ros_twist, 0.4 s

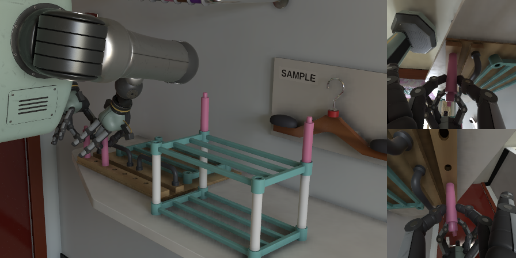R 491 301 93, 0 53 -85, -100 0 0, 14, tips 0 -18 144, 23 95 136, 0 14 145, -23 93 137. L 491 408 94, 1 -53 -85, 100 1 0, 14, tips 0 17 144, 23 -99 132, 0 -15 146, -23 -98 133. Base. Camera -411 -1058 593, 66 71 -27, 74 -68 2

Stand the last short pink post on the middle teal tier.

right_twist: {linear: {x: 0.000, y: 0.000, z: 0.000}, angular: {x: 0.00, y: 0.00, z: 0.00}}
right_gripper: {position: 0.000}
right_thumb: {thumb_x: 0.000, thumb_y: 0.000, thumb_z: 0.000}
right_index: {index_x: 0.000, index_y: -0.012, index_z: 0.006}
right_middle: {middle_x: 0.000, middle_y: 0.000, middle_z: 0.000}
right_ring: {ring_x: 0.000, ring_y: -0.008, ring_z: 0.006}
left_twist: {linear: {x: 0.002, y: -0.004, z: 0.001}, angular: {x: 0.00, y: 0.00, z: 0.00}}
left_gripper: {position: 0.000}
left_thumb: {thumb_x: 0.000, thumb_y: -0.006, thumb_z: -0.005}
left_index: {index_x: 0.000, index_y: 0.021, index_z: 0.016}
left_middle: {middle_x: 0.000, middle_y: 0.006, middle_z: -0.005}
left_ring: {ring_x: 0.000, ring_y: 0.021, ring_z: 0.016}
cmd_vel: {linear: {x: 0.000, y: 0.000}, angular: {z: 0.000}}
